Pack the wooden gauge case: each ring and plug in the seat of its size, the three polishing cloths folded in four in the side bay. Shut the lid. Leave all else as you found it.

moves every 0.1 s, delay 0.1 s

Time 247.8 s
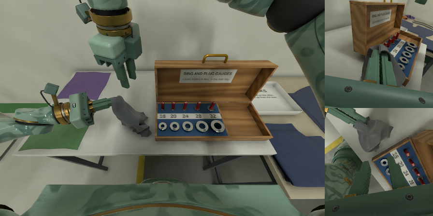C554 R475551311493600502533500595031e551506301 L455573313588518544544501410002e360541237 E500554

R510496498504501512500 L488486507493503514500
R511500498504500514500 L490484508493502515500
R510502498504500513500 L492483508493501516500
R507502498504500511500 L493482508493500516500
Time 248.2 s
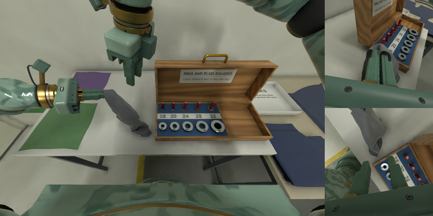C554 R480550311476597509533500594031e565511304 L450567316584540536540500408002e360539239 E500554

R505504498504500511500 L493482507494500515500
R506506497504500514500 L493482507494500514500
R507508498505500516500 L495482506494500514500
R506509498505500516500 L497481505494500514500
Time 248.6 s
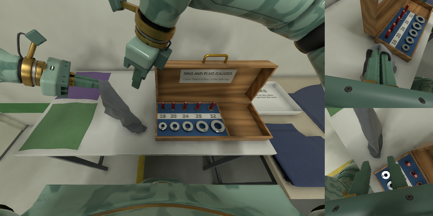C554 R482552310458590515533500594031e577521304 L447559319573560532540500408002e362542248 E500554

R503511498505500516500 L498481504494500513500
R501512498505500516500 L498481503495500513500
R499514499506500516500 L499481503495501513500
R498515499506500517500 L500480502495501512500
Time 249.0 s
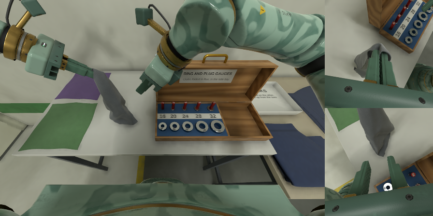C554 R483557310439576522533500594031e588535302 L445551320560575527541500409002e367541262 E500554

R496516499505500517500 L501480501495501512500
R494517498505500516500 L501480500495500512500
R494517499506500516500 L501480500495500512500
R495517499506500516500 L500481500495500511500
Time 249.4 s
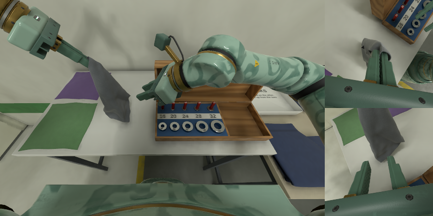C554 R481564310423557527533500594031e594552297 L445542321546586521541500409002e373533273 E500554

R496515498505500514500 L500483500496501510500
R497512498504500512500 L500485500497500508500
R497509499503500509500 L500488500498500506500
R498506499502500507500 L500491500498500505500
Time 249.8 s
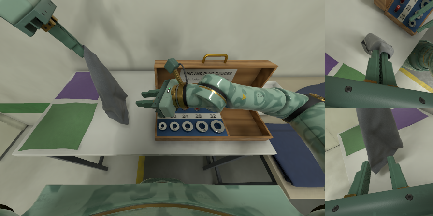C554 R479570309413539530533500594031e597567290 L445535321535593515541500409002e378525279 E500554

R498504500 L500495500
hold
hold
hold
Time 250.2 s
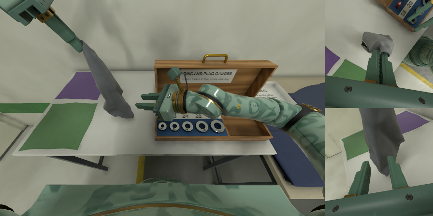C554 R479572309411535531533500594031e598569289 L445534321531594514540500409002e379523280 E500554

hold
hold
hold
hold
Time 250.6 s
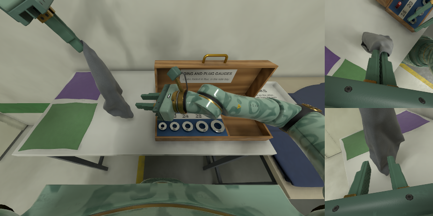C554 R479572309412535531533500594031e598569289 L445534321532594514540500409002e379523280 E500554

hold
hold
hold
hold
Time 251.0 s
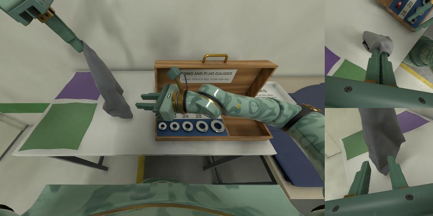C554 R479572309412535531533500594031e598569289 L445534321532594514540500409002e379523280 E500554

hold
hold
hold
hold
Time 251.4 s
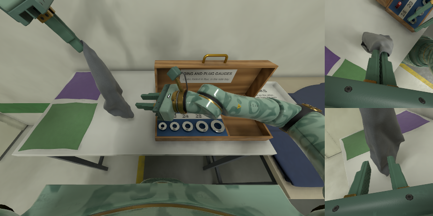C554 R479572309412535531533500594031e598569289 L445534321532594514540500409002e379523280 E500554

hold
hold
hold
hold
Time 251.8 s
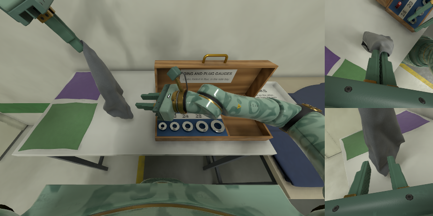C554 R479572309412535531533500594031e598569289 L445534321532594514540500409002e379523280 E500554

hold
hold
hold
hold
